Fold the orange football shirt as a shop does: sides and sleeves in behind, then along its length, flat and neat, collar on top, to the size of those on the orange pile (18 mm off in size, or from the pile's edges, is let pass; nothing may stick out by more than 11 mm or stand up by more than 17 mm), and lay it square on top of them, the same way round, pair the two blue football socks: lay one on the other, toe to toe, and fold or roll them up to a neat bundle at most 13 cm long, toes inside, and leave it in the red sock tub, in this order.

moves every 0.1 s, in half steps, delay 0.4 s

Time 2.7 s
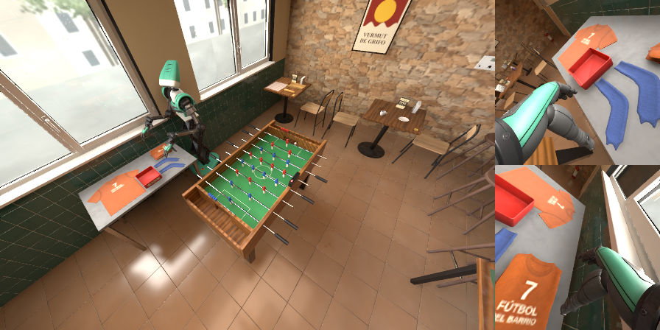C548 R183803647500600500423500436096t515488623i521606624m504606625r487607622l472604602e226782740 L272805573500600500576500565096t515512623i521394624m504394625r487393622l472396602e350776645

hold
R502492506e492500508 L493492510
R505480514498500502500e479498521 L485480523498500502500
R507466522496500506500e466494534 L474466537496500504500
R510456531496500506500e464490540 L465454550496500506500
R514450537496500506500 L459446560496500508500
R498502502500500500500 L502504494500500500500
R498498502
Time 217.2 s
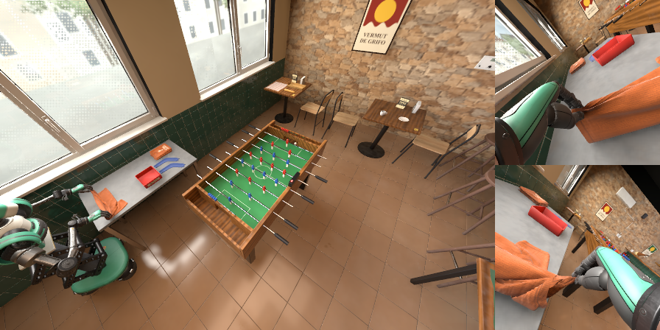C548 R166835416527590533557457570000t506545624i517553626m503553628r488547622l473549609e181805307 L083833484526591534445542428001t515459624i521444627m506442626r487452622l472451610e000811412

R544456536504500496500 L540458540
R544454534504500496500 L540456540504500498500
R546454534504500498500 L540454540504500496500
R548454533504500498500e513482523 L540454538504500496500
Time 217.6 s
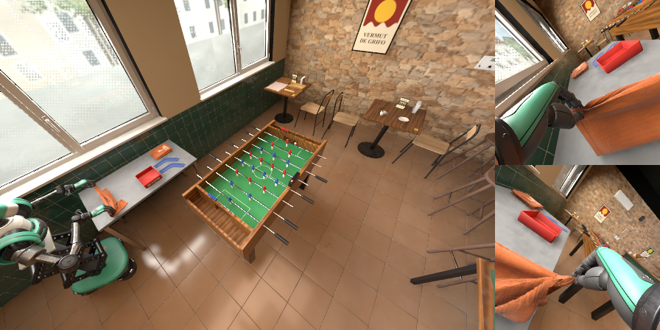C548 R176826424529589535557455569000t506545624i517553626m503553628r488547622l473549609e183802311 L091825493527589536446545429001t515459624i521444627m506442626r487452622l472451610e000810426

R546454532504500496500e513482523 L540454538504500496500
R544452532504500496500t511526490i502480492m502487493e509484524 L540454538
R542450532504500496500t511524491i502482493e507486524 L538452536504500496500
R541450528504500496500t511526489i501481492e507484524 L536450534504500496500
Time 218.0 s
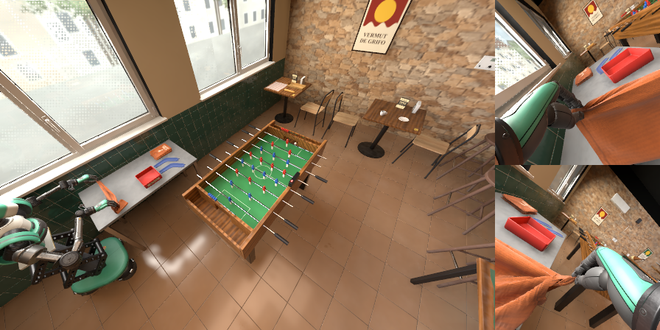C548 R186816431530588537556452568000t506545624i518553626m503553628r488547622l473549609e186799316 L100815501529588538447548430001t515459624i521444627m506442626r487452622l472451610e000810437

R539450526504500496500t510530487i500479491m500485492 L534450532504500496500
R537448526504500496500t511534484i498477490m500484492 L533448530506500496500
R535448526504500496500t510537481i496476489m501483491 L531450528506500496500
R533448526506500496500t510535482i497478489m503485492 L529448527504500496500
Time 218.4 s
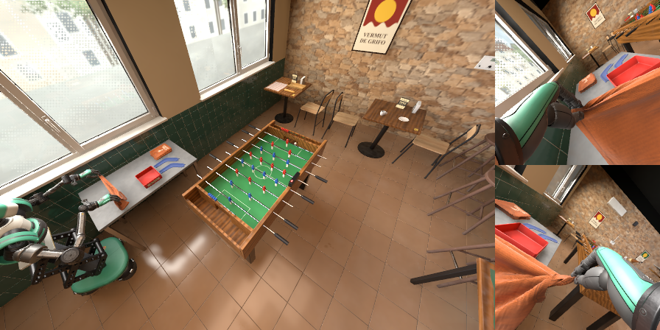C548 R195806438533586540554449567000t508545624i520552626m505553628r488547622l473549609e188796322 L109805509530586540448550431001t515459624i521444627m506442626r487452622l472451610e007809445

R531448522t511537481i496479489m504485491 L527448527504500496500
R529450521504500496500t512540478i496477488m503483490 L527450525504500496500
R527450519504500496500t512541476i496476487m501481489 L525452523504500496500
R525452517504500496500 L523452521504500496500
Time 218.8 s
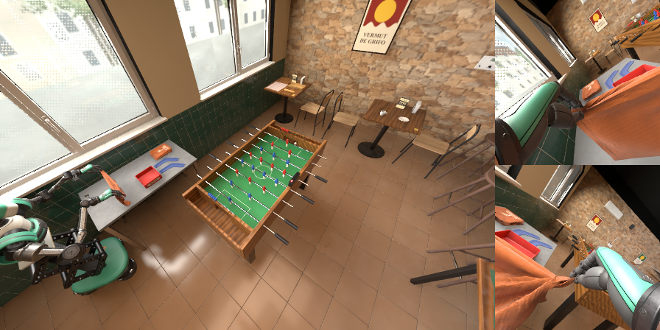C548 R203795444535584542553445565000t508546624i522549625m502552628r488547622l473549609e189793327 L116794516533584543449554433001t515459624i521444627m506442626r487452622l472451610e017807451

R525452515504500496500 L521454519506500496500
R523456515e505478518 L519456519
R519458515504500498500e505478518 L517458517504500498500
R517460513504500496500 L515460515504500496500
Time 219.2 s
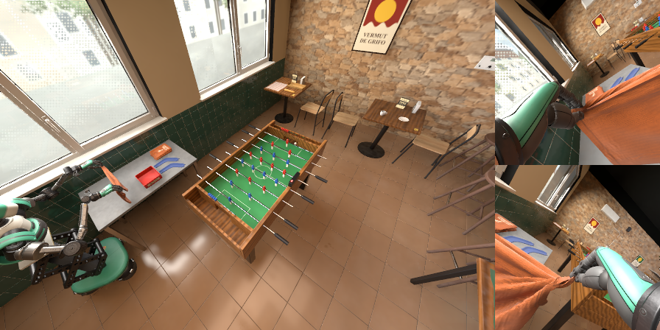C548 R208785449536582545552443563000t508549623i522549625m502554629r488547622l473549609e189790332 L122783521535583545450557435001t515459624i521444627m506442626r487452622l472451610e025804456

R517464511 L513464515
R516466509 L511466513502498498500
R512470507502500498500 L512472509502498498500
R510476505 L510476508502500498500
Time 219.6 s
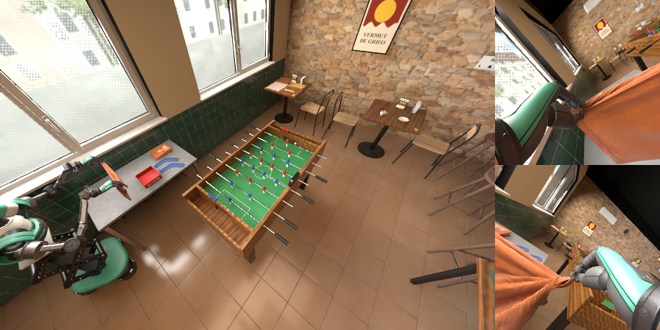C548 R213776453538580547551440562000t508549623i522549625m502554629r488547622l473549609e190786337 L126775524536581547451559436001t515459624i521444627m506442626r487452622l472451610e032801459

R508484502 L506482506
hold
R500498500 L498498500502500500500
hold
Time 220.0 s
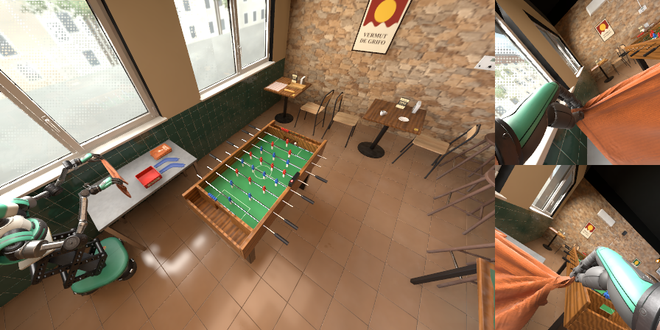C548 R216769455538579548550439561000t508549623i522549625m502554629r488547622l473549609e190783340 L129768526537580548452561437001t515458624i521444627m506442626r487452622l472451610e037797460

hold
hold
hold
hold
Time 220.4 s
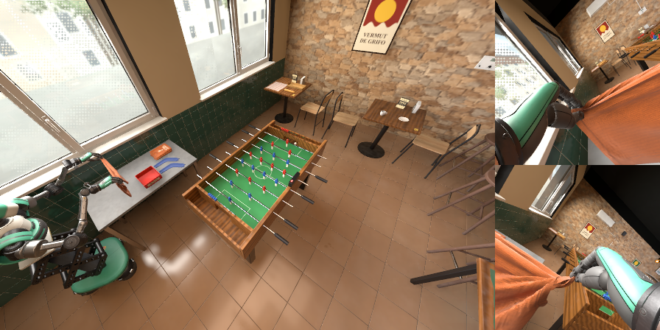C548 R216768455539579548550439561000t508549623i522549625m502554629r488547622l473549609e190783340 L129767527537579549452561437001t515458624i521444627m506442626r487452622l472451610e037797460

hold
hold
hold
hold
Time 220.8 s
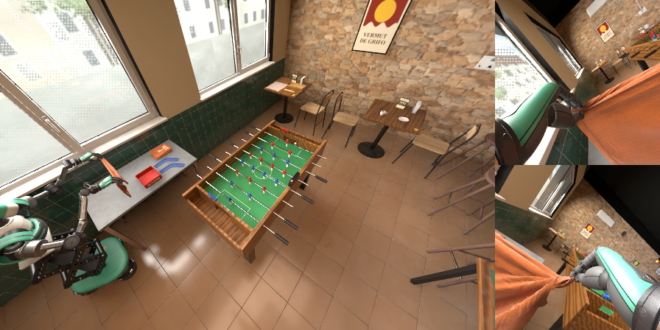C548 R216768455539579548550439561000t508549623i522549625m502554629r488547622l473549609e190783340 L129767527537579549452561437001t515458624i521444627m506442626r487452622l472451610e037797460

hold
hold
hold
hold
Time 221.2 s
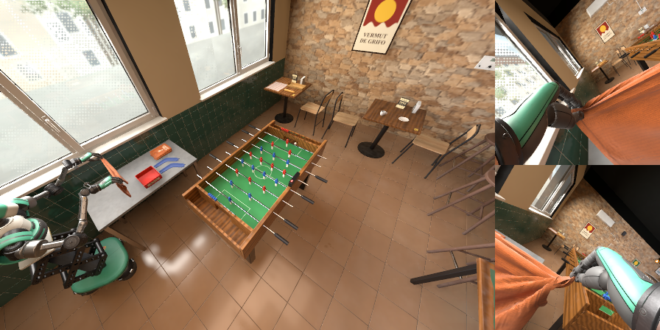C548 R216768455539579548550439561000t508549623i522549625m502554629r488547622l473549609e190783340 L129767527537579549452561437001t515458624i521444627m506442626r487452622l472451610e037797460

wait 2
R504504508500500498500 L504504508
R509510518 L507508518
R511516525 L509514526
R511516527 L511516527
R509518528 L511518527
R509520526 L509518526
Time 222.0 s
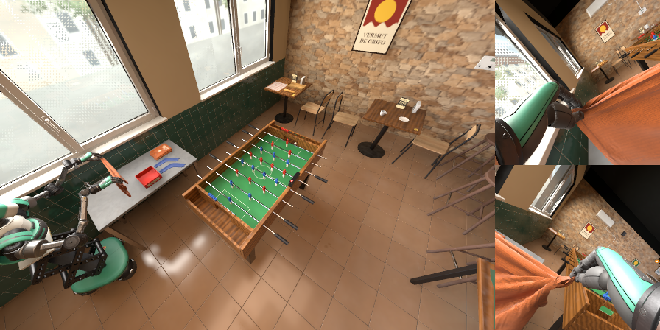C548 R216769456539579548550438561000t508549623i522549625m502554629r488547622l473549609e190783341 L129768527537579549452561437001t515458624i521444627m506442626r487452622l472451610e037797460

R505522526 L507522524502498498500
R503524522 L503524522
R499528516 L499526516
R495532510500502500500 L495528510500500500500
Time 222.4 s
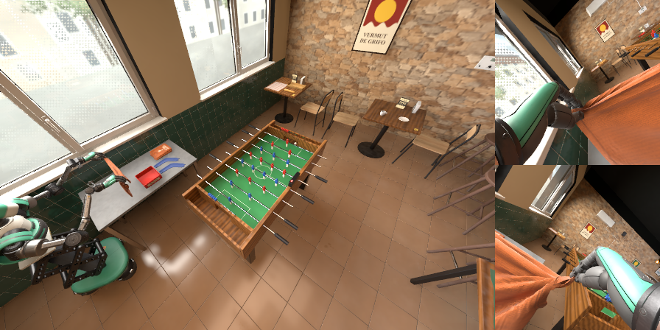C548 R219773462539579548550438561000t508549623i522549625m502554629r488547622l473549609e188784346 L132772533537579548451561437001t515458624i521444627m506442626r487452622l472451610e040797460

R488534501e498510496 L488534501498500502500
R482534495498500502500 L482536495
R475538489 L475538487498500502500
R469542484496500502500 L469540482498500502500e456516490
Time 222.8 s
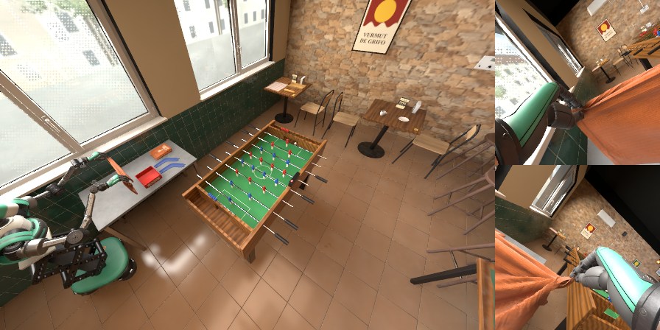C548 R219778467539579548550438561000t508549623i522549625m502554629r488547622l473549609e186787349 L133777538537579549452562437001t515458624i521444627m506442626r487452622l472451610e040799459

R465544478496500502500 L465542478498500502500
R463542476 L463544474496500502500
R463544474498500504500 L463544472496500504500
R465544474496500504500 L465542472
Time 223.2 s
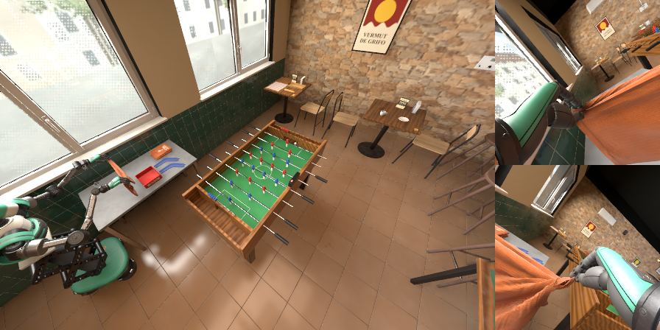C548 R214787466539580546551439561000t508550623i522549625m502554629r488547622l473549609e186790346 L129785536536580548452560436001t515458624i521444627m506442626r487452622l472451610e033803457

R469544472496500504500 L467542472496500504500
R467542472496500504500 L467542472496502504500
R467540470496500502500 L467542470496502504500
R465542470496498502500 L468540468496500504500
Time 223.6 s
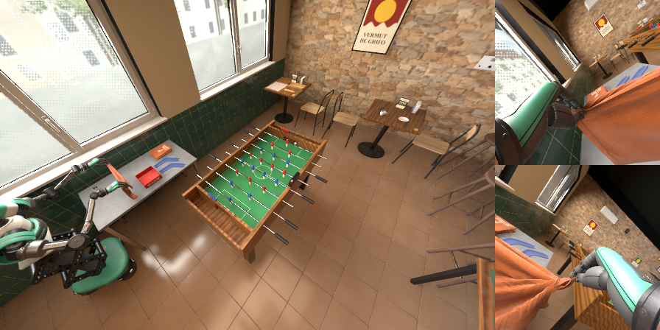C548 R207796460537581545552442562000t508550623i522549625m502554629r488547622l473549609e186795340 L121795531535582546451558435001t515459624i521444627m506442626r487452622l472451610e023807453

R465542470496500504500e499510474 L466540468496500504500
R465542470494500504500 L466540468496500504500
R463540470494500504500 L466540468496500504500
R466542468496500504500 L466540466496500504500
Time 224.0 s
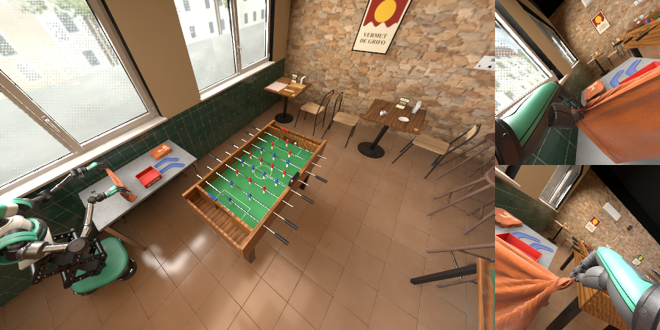C548 R200805454536583543553444564000t508550623i522549625m502554629r488547622l473549609e185800335 L114804525533583544449555434001t515459624i521444627m506442626r487452622l472451610e013809449

R466542468496500504500 L468540466496500504500
R468542468496500504500 L468540468496500504500
R470540468496500502500 L470540468496500504500
R470540468496500502500 L470542466496500502500
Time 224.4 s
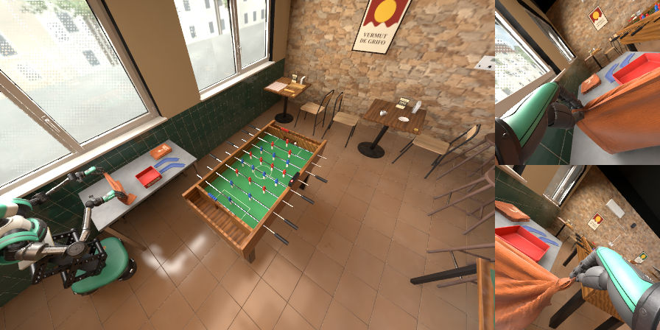C548 R192814448534585540555448566000t508550623i522549625m502554629r488547622l473549609e184802329 L106813518531585542448552432001t515459624i521444627m506442626r487452622l472451610e004810443

R472540469496498504500 L472540467496500502500
R474540467 L472538467496500504500
R474540467496500502500e497504474 L474538467
R474538467496500502500t511531483i497480490m503482490 L474538469496500504500
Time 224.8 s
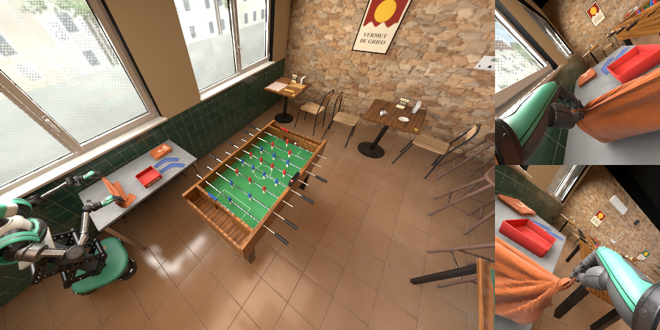C548 R185823441532587538556451567000t508551623i522548625m502554629r488547622l473549609e182806324 L100822511529587539447549431001t515459624i521444627m506442626r487452622l472451610e000810436

R476536469496500502500t511530484i497481490 L474536469
R475536471498500504500t511529485i497481491m503483491 L476534469498500502500e475496471
R475534471498500502500t510525488i497483492m502483491 L477532471498500502500e477496471
R475532471498500502500t510521491i498485493m503485492 L477532473e480498469
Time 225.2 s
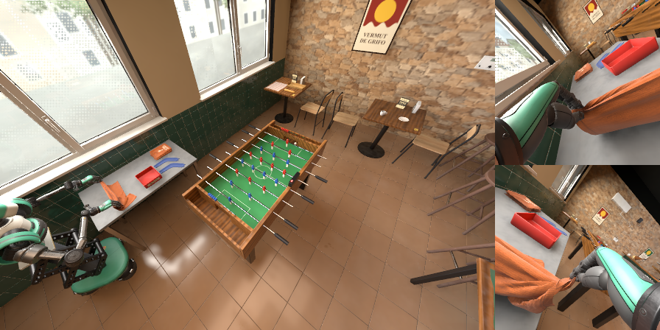C548 R179832434530588536556453568000t508551623i522548625m502554629r488547622l473549609e181807318 L093831504528588537447547429001t515459624i521444627m506442626r487452622l472451610e000811429

R477530473498500502500t509517494i498488495m504487494 L477530473498500502500e482502467
R479530475498500502500t509519492i497487494m501485492 L477530473e484502467
R479530475t509518493i498488495 L479528475498500502500e486502469
R481526475498500502500t509521491i496487494m500484492 L481526477e487500471
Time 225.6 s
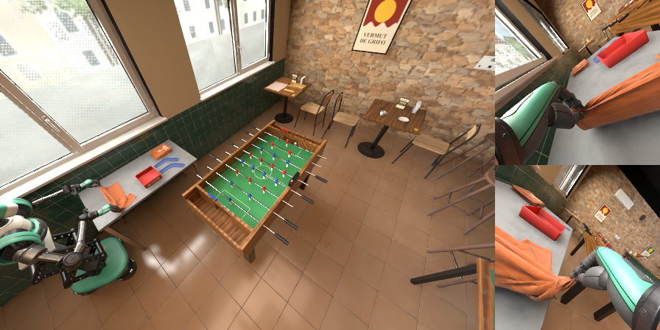C548 R174840427529589534557455569000t508550623i522548625m503555629r488547622l473549609e179809313 L088838497527590536446544429001t515459624i521444627m506442626r487452622l472451610e000810422

R483524477t507517493i495490495m499485492 L483524479498500502500e489500473
R483522481498500500500t508521491i495487494m500484492 L483520481e491500474
R485522481t508516493i496489495m503486493 L485520481498500502500e491500476
R487518483498500502500 L487518483e493498480
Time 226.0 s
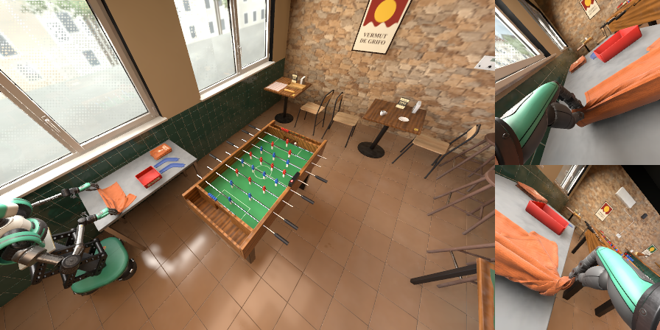C548 R169846422527590533558457569000t510550623i524547625m505556630r488547622l473549609e178810310 L083845492525590535445543428001t515459624i521444627m506442626r487452622l472451610e000811415

R489516485 L489514487e493498482
R491512488t510519492i498487494 L489512489498500500500e495498484
Rt510517493 L494508494e496500492
R498502498t510519493 Le498500498
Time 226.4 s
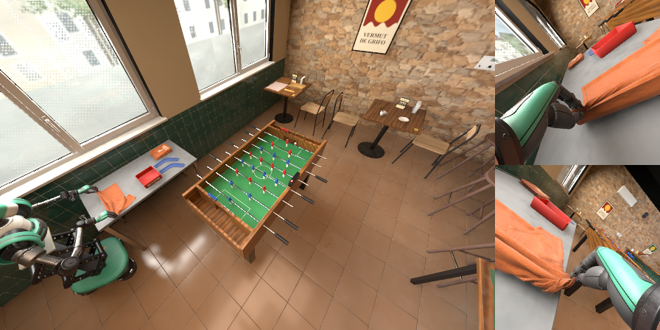C548 R166851417527591532558458570000t507551623i521549625m503555629r488547622l473549609e177811307 L080850487525591533445542428001t515459624i521444627m506442626r487452622l472451610e000811410

Rt512523490i500484492m500483491
Rt512527488i500482492m500482491 L500498500
Rt511519492i500486494m500484492
Rt510516494i499487495
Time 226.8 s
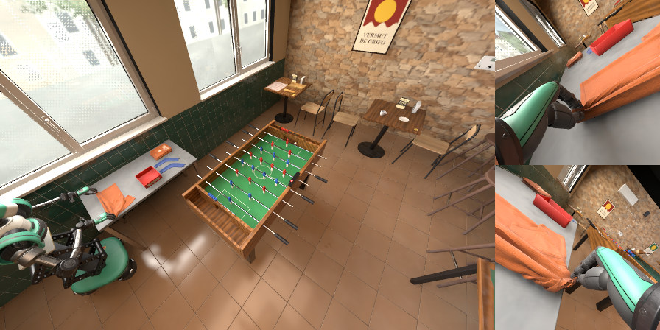C548 R164853415526591532558459570000t506550622i519549625m505556630r488547622l473549609e176811306 L078852485525591533445541427001t515459624i521444627m506442626r487452622l472451610e000811408

hold
Rm501485493
hold
hold
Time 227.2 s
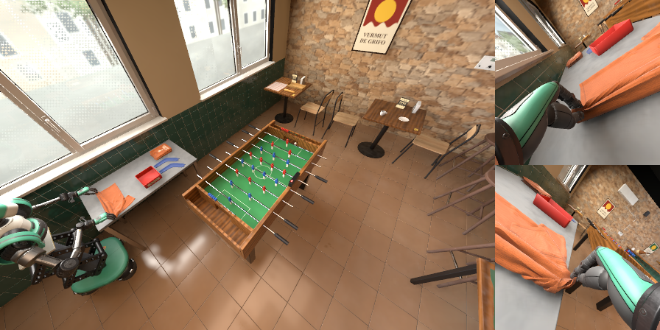C548 R164853415526591532558459570000t508550623i522548625m504556630r488547622l473549609e176811306 L078852485525591533445541427001t515459624i521444627m506442626r487452622l472451610e000811408

hold
Lt506462478i498526488m499513494r500499500l500499500
Lt503479490i499513494m499504497r499491501l500494500
L498500498498500502500t501505498i500492499m499492499r499483501l498483501
Lt500519500i500485499m500486499r499475501l500480501
Lt500522501i499484499m500487500r501483500l500485500
L500498498498502502500r501492498
